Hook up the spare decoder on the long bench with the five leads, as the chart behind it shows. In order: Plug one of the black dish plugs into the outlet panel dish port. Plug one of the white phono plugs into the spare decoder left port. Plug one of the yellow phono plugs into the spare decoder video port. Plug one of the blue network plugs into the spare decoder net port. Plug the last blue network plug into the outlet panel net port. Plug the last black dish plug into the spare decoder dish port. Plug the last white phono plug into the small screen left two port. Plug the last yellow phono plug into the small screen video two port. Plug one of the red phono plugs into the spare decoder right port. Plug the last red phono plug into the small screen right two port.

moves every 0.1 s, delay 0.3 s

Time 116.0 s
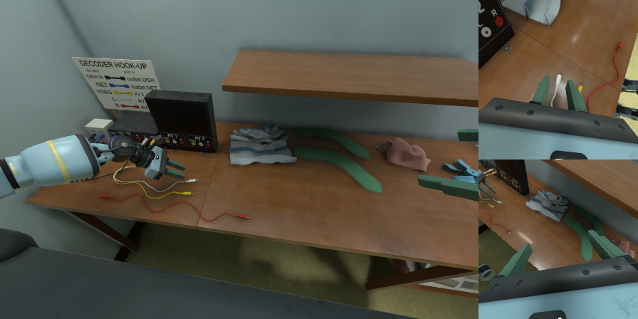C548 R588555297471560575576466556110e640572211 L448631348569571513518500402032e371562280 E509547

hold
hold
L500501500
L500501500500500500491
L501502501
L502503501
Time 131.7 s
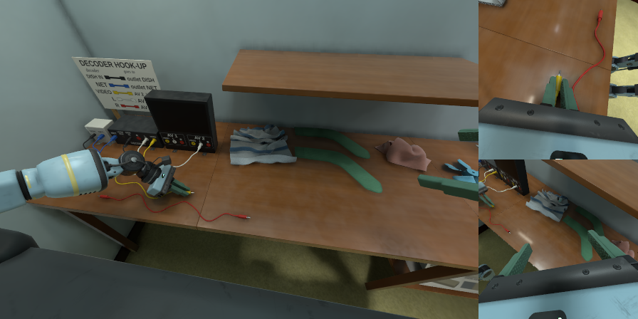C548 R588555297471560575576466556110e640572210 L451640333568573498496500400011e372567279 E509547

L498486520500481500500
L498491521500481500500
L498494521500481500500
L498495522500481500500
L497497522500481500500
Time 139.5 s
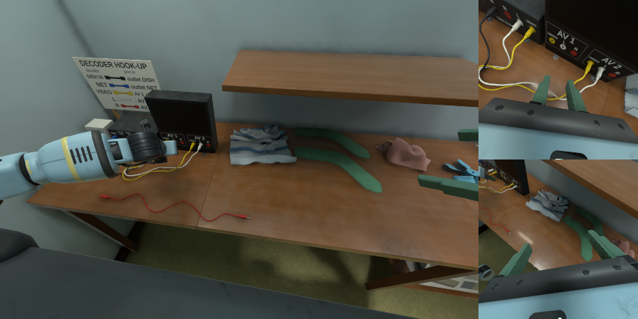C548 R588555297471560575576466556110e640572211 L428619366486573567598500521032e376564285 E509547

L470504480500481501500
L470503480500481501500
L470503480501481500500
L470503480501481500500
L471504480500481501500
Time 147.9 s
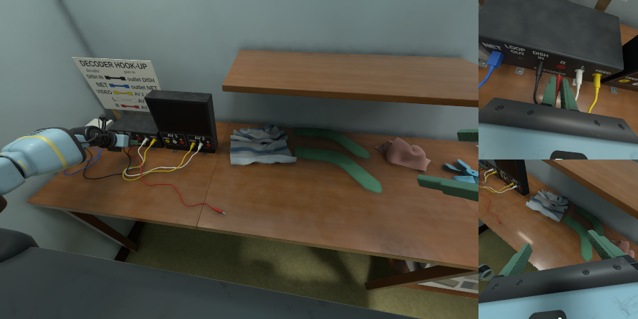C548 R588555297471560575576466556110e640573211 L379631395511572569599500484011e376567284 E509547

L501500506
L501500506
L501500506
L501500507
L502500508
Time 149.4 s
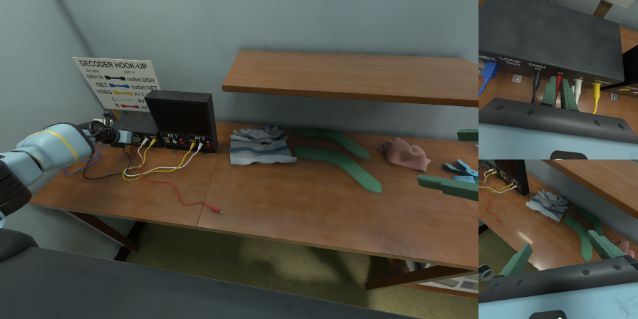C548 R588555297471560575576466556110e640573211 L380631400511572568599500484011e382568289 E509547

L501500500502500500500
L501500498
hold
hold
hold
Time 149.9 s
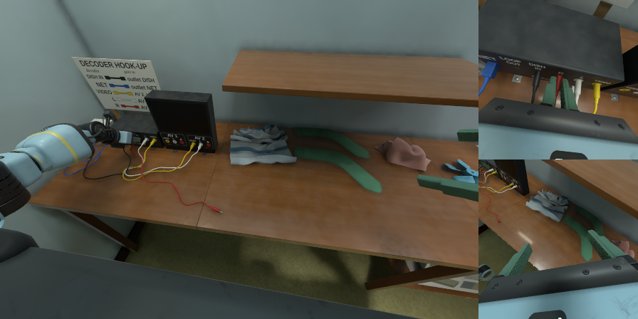C548 R588555297471560575576466556110e640573211 L380631400511571569599500484011e381568289 E509547

L500499499500500500500
hold
hold
hold
L500499499500500500521
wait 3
L500497497
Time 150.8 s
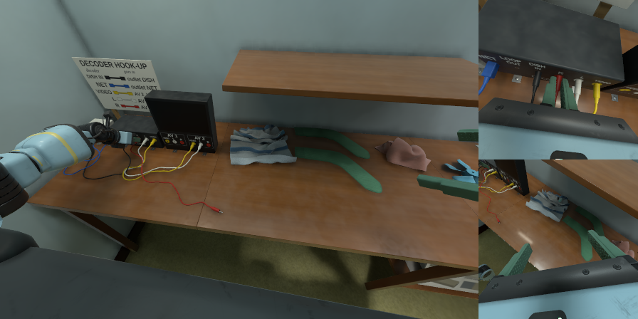C548 R588555297471560575576466556110e640573211 L380631400511571569599500485016e381568288 E509547

L499486491499501500500
L499476482
L502473468500504500500
L510478460500508500500
L522487462500514500500
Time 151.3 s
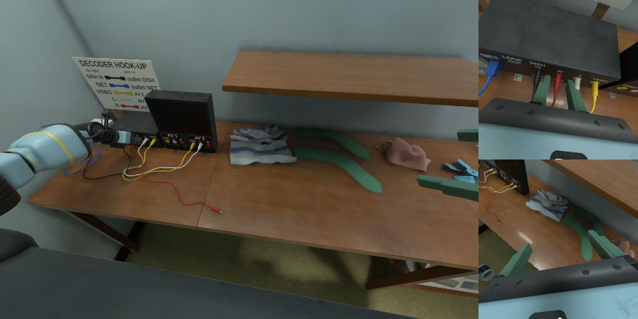C548 R588555297471560575576466556110e640572210 L380628398511572569599500484032e378566286 E509547

L534496468499518500500
L538501473499520500500
L538502475499521500500
L538502476500520499500
L538503476500520499500
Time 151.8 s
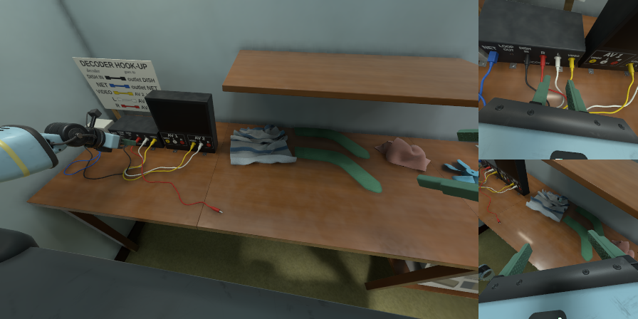C548 R588555297471560575576466556110e640573211 L388619380523572566594501466032e364558270 E509547

L537503476499520500500
L537503476499520500500
L537502476500520500500
L536503476500520500500
L536502476499520500500e503500506
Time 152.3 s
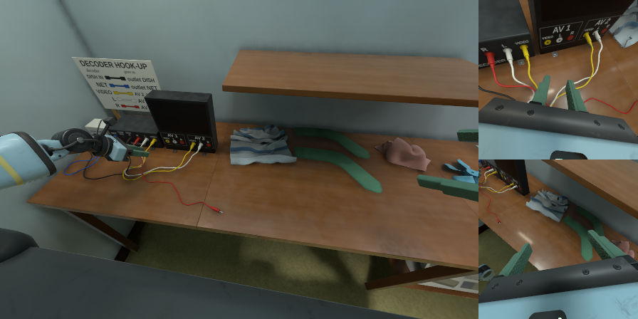C548 R588555297471560575576466556110e640573211 L408620366545572552575501434032e362559266 E509547

L536503475499519500500
L536502475500519500500
L535503475499519500500
L535503475499520500500
L535503475500520500500
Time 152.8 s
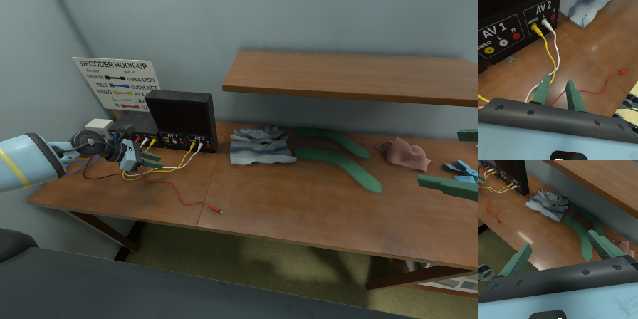C548 R588555297471560575576466556110e640572211 L428621352561573532546501411032e363559268 E509547

L535503475500519500500
L534502475499519501500
L534502475499520501500
L533503475500520500500
L533504475500519500500e515505518
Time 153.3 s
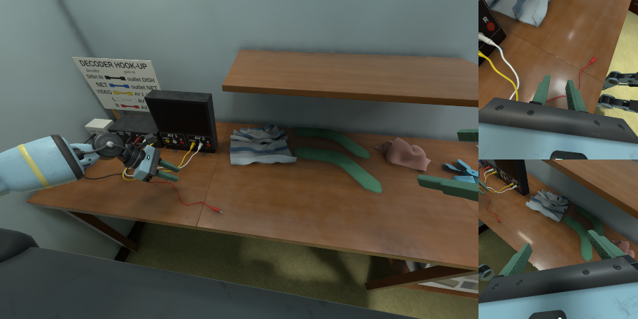C548 R588555297471560575576466556110e640572211 L447622338568573508512501401032e366563273 E509547

L534506475499519500500
L535508475499519500500
L533513475500518501500
L527519480500514501500
L519522486499508500500
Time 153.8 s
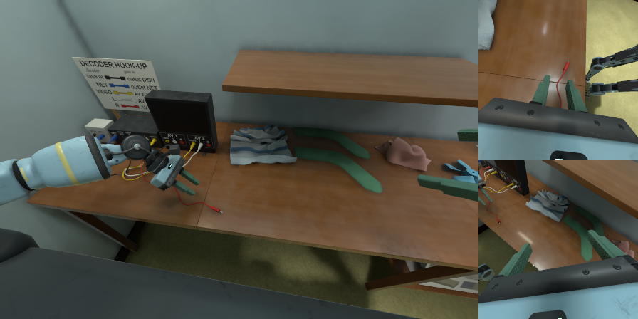C548 R588555297471560575576466556110e640572211 L465624324566574483475500403032e374567282 E509547

L511520492500504500500
L505514497
L501508499
hold
hold
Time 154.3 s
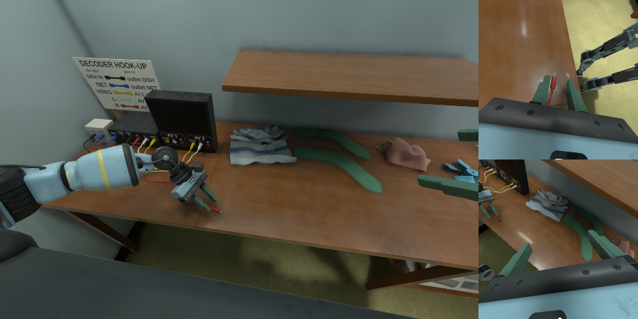C548 R588555297471560575576466556110e640572211 L478634315560574469454499411032e384574289 E509547

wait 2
L501500501500500500491
L502502501500499500500
L502504502
L502505501
L503505501
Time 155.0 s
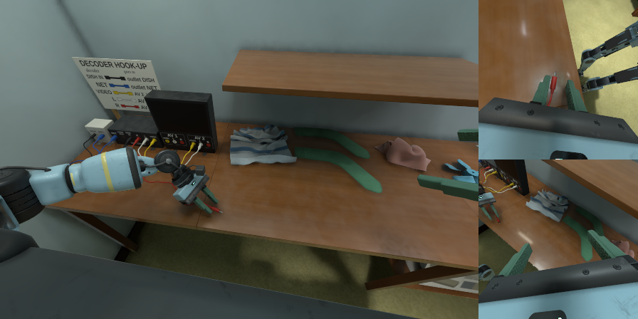C548 R588555297471560575576466556110e640572211 L478636315560574469454500411025e385575289 E509547

L502505501500499500500
L501506501
L501506501
L501505501
L501505500
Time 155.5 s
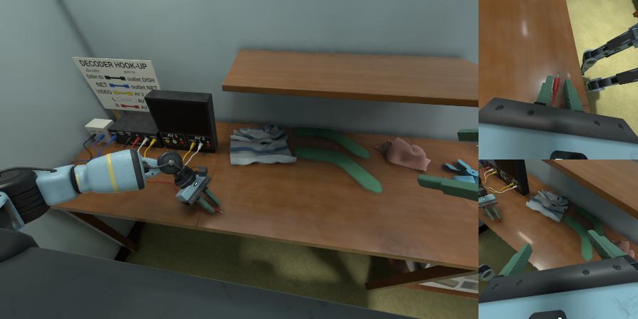C548 R588555297471560575576466556110e640572211 L479638315560574470455500411023e386576290 E509547

L500506500
L500506500
L500505500
L500505500
L500506500
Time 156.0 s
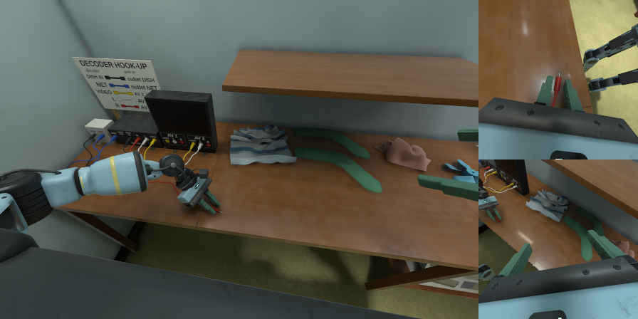C548 R588555297471560575576466556110e640572211 L480642316560574470456500410023e387578290 E509547

L500500500
hold
hold
hold
hold
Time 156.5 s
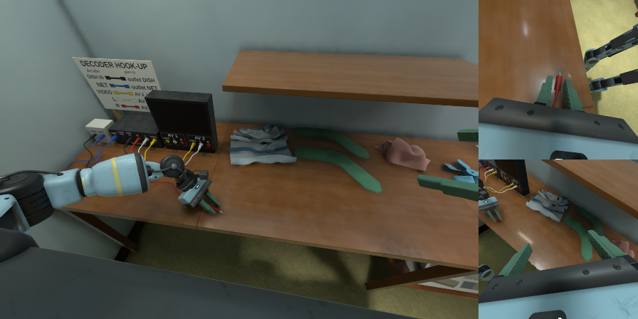C548 R588555297471560575576466556110e640573211 L480643316561574470456500410023e387578290 E509547

hold
L500500500500500500478
hold
hold
hold
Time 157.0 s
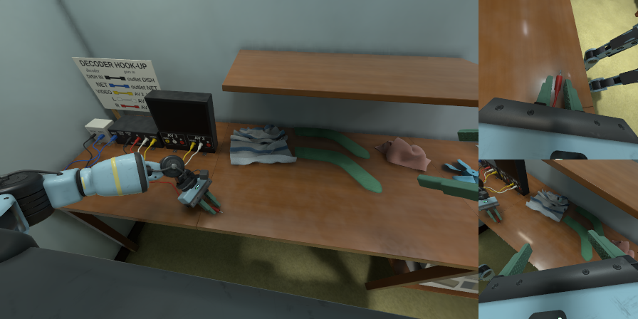C548 R588555297471560575576466556110e640572211 L480642316560574470456500410023e387578290 E509547

L500497501500498500500
L500489502500495500500
L500481505500491500500
L499475510500487500500
L498475514500484500500
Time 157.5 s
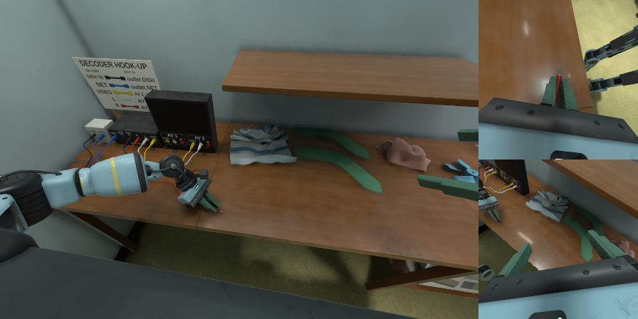C548 R588555297471560575576466556110e640572211 L480641316561574471458500409011e387578289 E509547

L497480517500482499500
L496486519500482499500
L495490520500482500500
L495493521500481500500
L495495522501481500500
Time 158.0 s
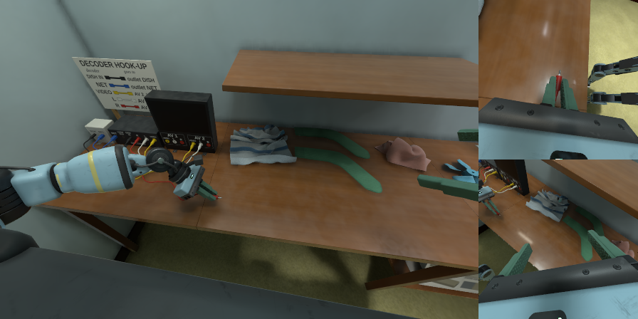C548 R588555297471560575576466556110e640572211 L479630323567574489484500401011e381572287 E509547

L494496523501481500500
L493498523500481500500
L493499523500482500500e500494502
L493499523500482500500
L493499523500481500500
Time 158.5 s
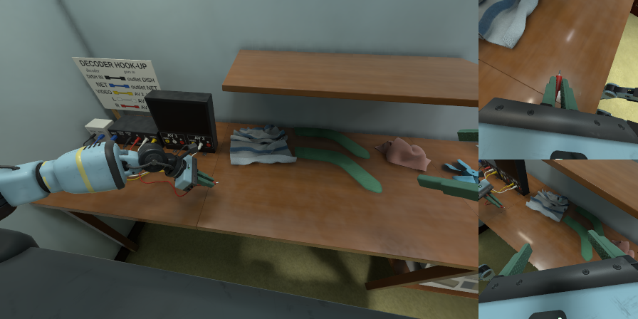C548 R588555297471560575576466556110e640572211 L476627335566574513519500402011e378569285 E509547

L493500523500481500500
L493500523500481500500
L492500522500481501500
L492500522500481501500
L492499522501481500500
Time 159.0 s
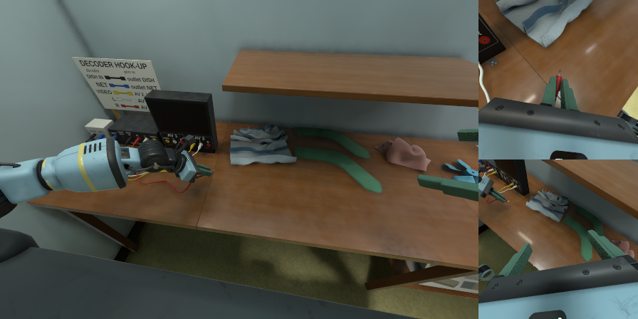C548 R588555297471560575576466556110e640572211 L472626347558574535552499414011e378568286 E509547

L492500522501481500500
L492500523500481500500
L492501523500482500500
L492502522500482500500
L493502522500481500500e515506510
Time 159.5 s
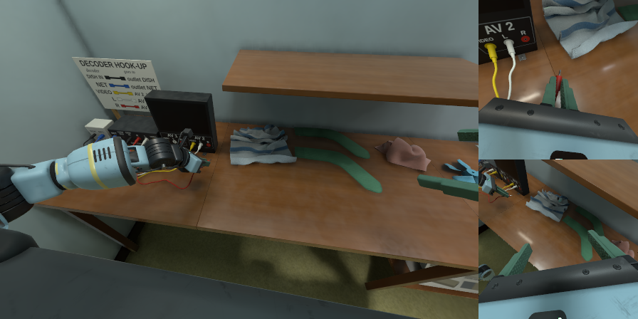C548 R588555297471560575576466556110e640572211 L468626360542574553578500438011e382572288 E509547

L494503523500481500500
L495505523501482500500
L497507521500485500500
L499507517500488501500
L500506512500491501500
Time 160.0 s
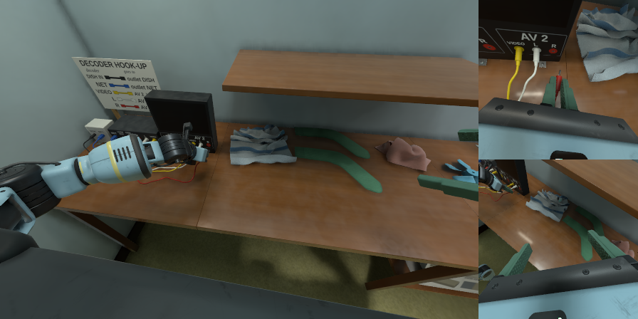C548 R588555297471560575576466556110e640572211 L464628372522574564595499468011e389576292 E509547

L500505508500495500500
L500503504500498500500
hold
hold
hold
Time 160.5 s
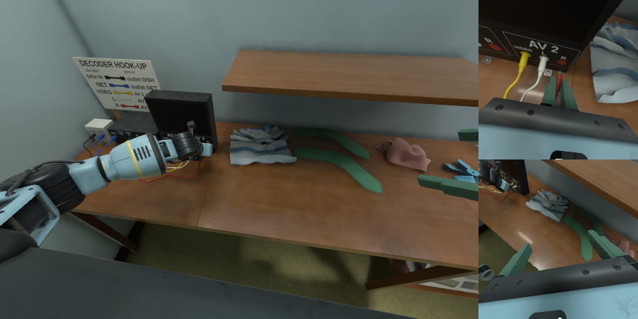C548 R588555297471560575576466556110e640572211 L464631380510574566599500485011e398579296 E509547

L500499501
L501499503
L501498505
L501499505
L501499504
L501499504
L501498505
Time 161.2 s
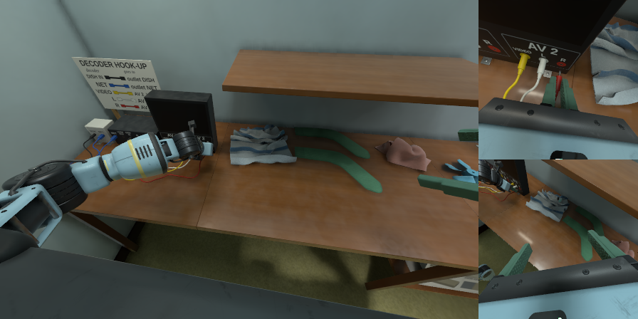C548 R588555297471560575576466556110e640572211 L464631381510574566599500485011e399579297 E509547

L501499506
L501500506
L501500505
L501499506
L501499507
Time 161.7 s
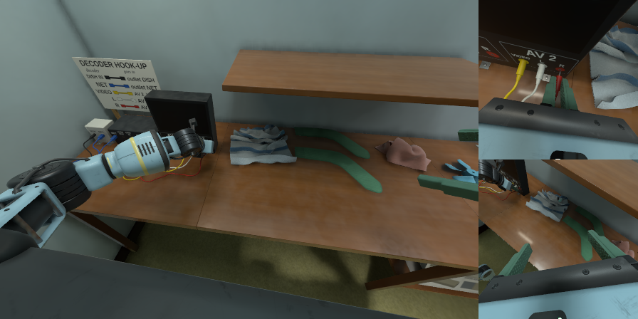C548 R588555297471560575576466556110e640572211 L465630383510574566599500485011e401579298 E509547

L501499508
L501499508
L501499509
L502500511
L502500512
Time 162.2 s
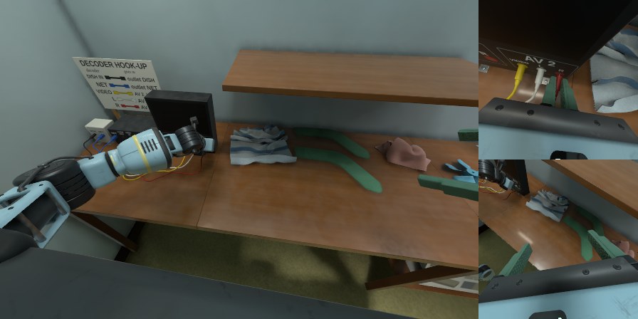C548 R588555297471560575576466556110e640572211 L465630386510575566599500485011e403579299 E509547

L500501501500500500500
L500500501501500500500
hold
hold
hold
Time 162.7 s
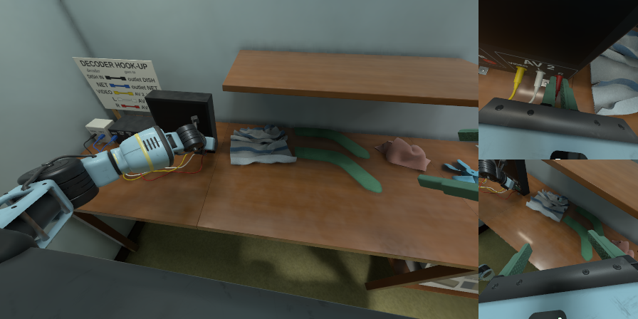C547 R588555297471560575576466556110e640572211 L465630387510575565599500485011e404579300 E509547

hold
L501500501501500499500
L501499500
L500499498
hold
hold
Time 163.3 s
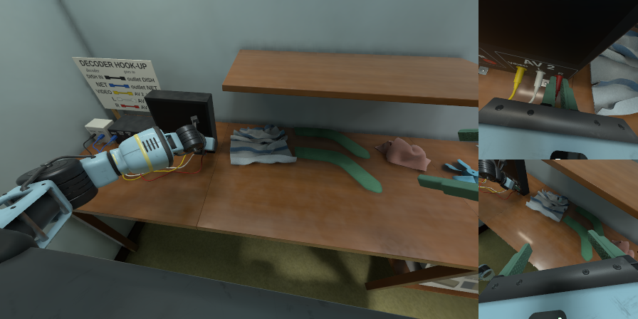C548 R588555297471560575576466556110e640572211 L465630387510575566599500485011e404579299 E509547

hold
L500499499
hold
hold
hold
L500499499500500500521
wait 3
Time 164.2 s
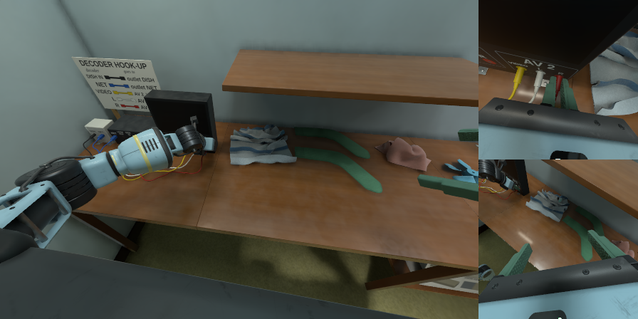C548 R588555297471560575576466556110e640572210 L465630387510574566599500485011e403579299 E509547

L499497498
L499488492
L498479484
L496474473
L494472465
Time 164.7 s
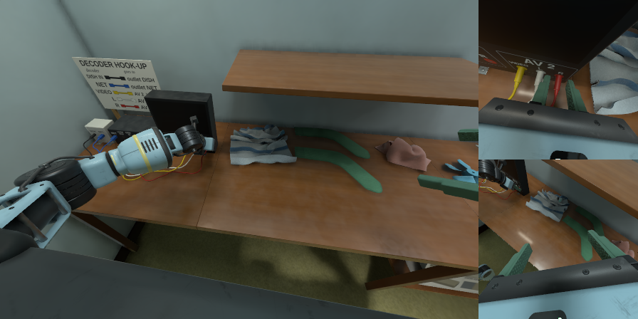C548 R588555297471560575576466556110e640572210 L465630386510574566599500485032e403579299 E509547

L494473461
L494475460500500500500
L494476460e478488488
L494477462e481487490
L495480467
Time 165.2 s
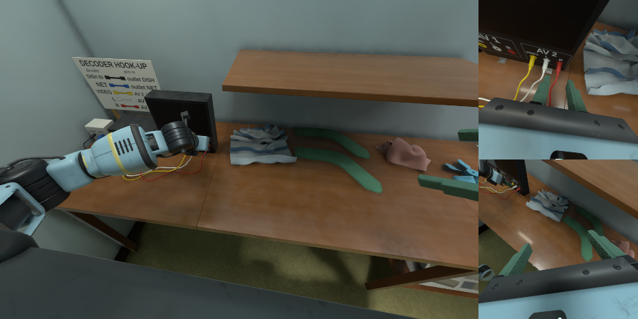C548 R588555297471560575576466556110e640572211 L463616371510574567599500485032e391575294 E509547

L496485474
L497489482
L498494488
hold
hold
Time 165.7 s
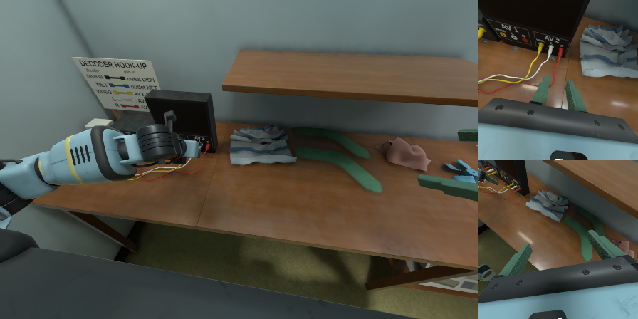C548 R588555297471560575576466556110e640572211 L460604352510574567599500485032e382569289 E509547

L501500500
hold
hold
hold
hold
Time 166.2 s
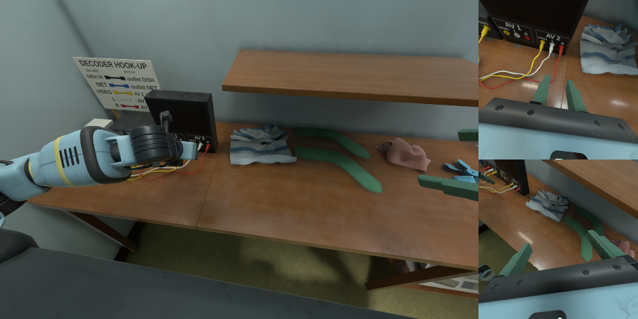C548 R588555297471560575576466556110e640572211 L459603349510574566599500485032e381569288 E509547

hold
hold
hold
hold
hold
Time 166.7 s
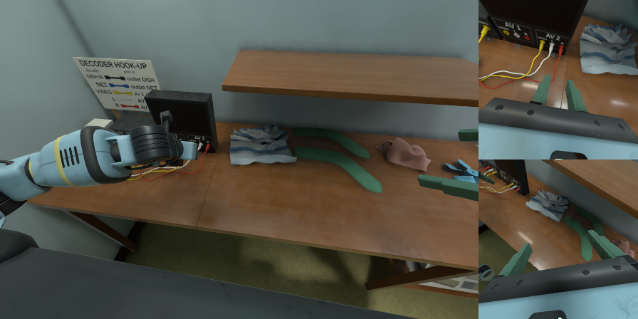C548 R588555297471560575576466556110e640572211 L459603349510574566599500485032e381569288 E509547

hold
hold
hold
hold
hold
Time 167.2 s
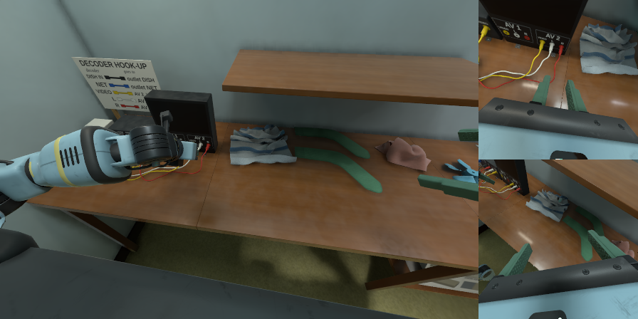C548 R588555297471560575576466556110e640572211 L459603349510574566599500485032e381569288 E509547

done
